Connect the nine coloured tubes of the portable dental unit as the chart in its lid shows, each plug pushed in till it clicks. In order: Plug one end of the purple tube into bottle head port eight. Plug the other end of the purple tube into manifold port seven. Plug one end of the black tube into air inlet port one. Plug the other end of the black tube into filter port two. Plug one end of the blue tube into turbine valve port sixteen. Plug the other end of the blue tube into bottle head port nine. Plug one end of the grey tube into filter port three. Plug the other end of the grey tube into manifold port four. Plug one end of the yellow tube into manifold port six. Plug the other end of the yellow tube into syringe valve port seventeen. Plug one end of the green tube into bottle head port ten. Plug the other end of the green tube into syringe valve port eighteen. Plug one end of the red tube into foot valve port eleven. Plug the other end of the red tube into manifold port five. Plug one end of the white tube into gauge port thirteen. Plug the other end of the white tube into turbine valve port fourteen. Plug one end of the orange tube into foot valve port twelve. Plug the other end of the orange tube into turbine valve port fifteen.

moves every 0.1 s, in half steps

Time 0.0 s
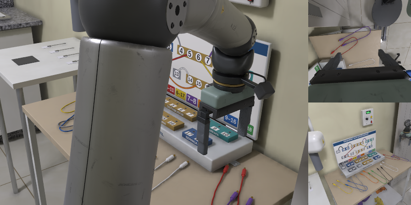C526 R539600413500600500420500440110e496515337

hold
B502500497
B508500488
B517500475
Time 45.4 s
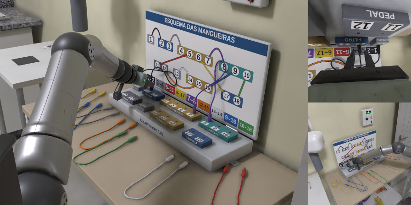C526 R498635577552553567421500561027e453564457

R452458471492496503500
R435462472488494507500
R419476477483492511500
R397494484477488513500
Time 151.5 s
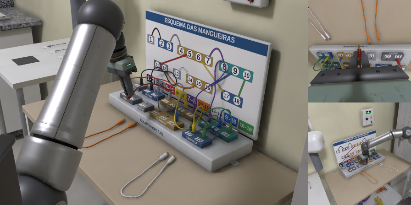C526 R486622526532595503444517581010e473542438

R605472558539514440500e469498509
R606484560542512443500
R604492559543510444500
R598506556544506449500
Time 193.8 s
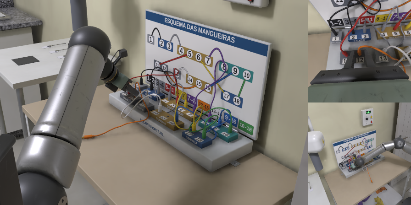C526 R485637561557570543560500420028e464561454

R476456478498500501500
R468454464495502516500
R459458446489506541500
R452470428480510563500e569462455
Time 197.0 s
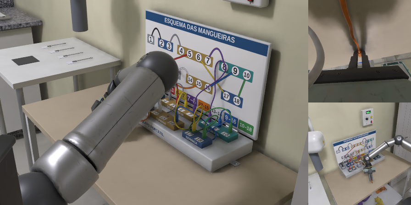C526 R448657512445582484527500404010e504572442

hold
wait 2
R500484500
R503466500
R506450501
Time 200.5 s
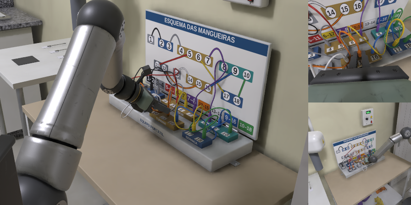C526 R515637523576557530536501407010e474543439

R500518500
R500520500
R500524500
R500524500
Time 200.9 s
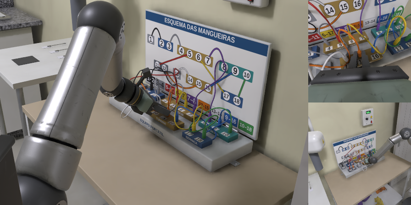C526 R515639523577556530536501407011e474545440

R500518500
R500516500
R500510500
R500504500
R500502500
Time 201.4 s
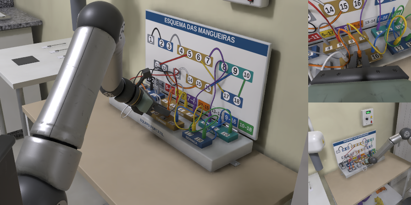C526 R515639523577557530536501407010e474544440

R500502500500500503500
hold
hold
R500502500500500500513
hold
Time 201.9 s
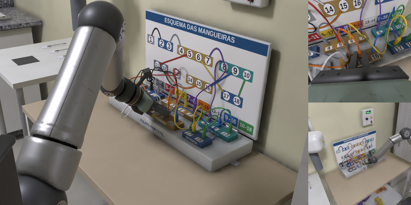C526 R515639523576557530536501407010e474544439

hold
hold
R494494499501500502504
R489486496
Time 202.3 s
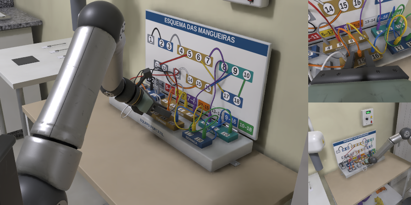C526 R515639523576557530536501407027e474544439

R481474492e499484486
R474466490
R467460483502496496500
R454456480504490489500
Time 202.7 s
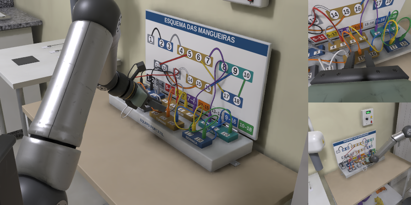C526 R509632521576556532538502407027e472539435

R443462468508484481500
R430478458513478475500
R423492453515476473532
R426498453514478472500
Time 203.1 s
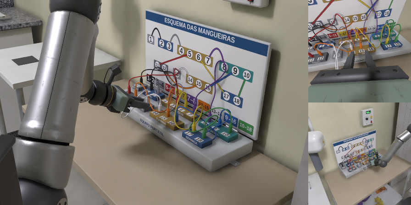C526 R496626513578542546550502413030e462532429

R436500456512484476500
R444500463507490487500e479502506
R461500475504494492500
R484500489
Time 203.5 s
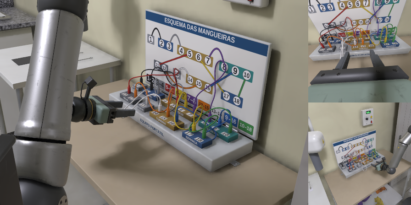C526 R482626504577526558560500420059e457532430

hold
hold
hold
hold
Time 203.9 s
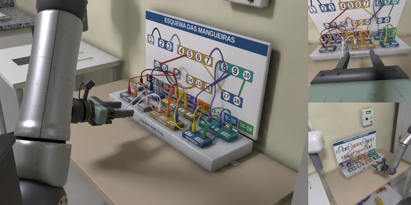C526 R481626504577526558560500420059e457532431

hold
hold
hold
hold
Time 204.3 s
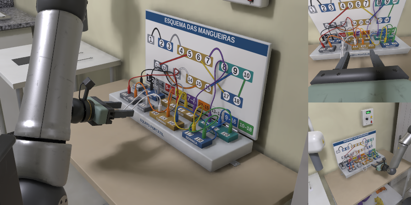C526 R481626504577526558560500420059e457532431

done
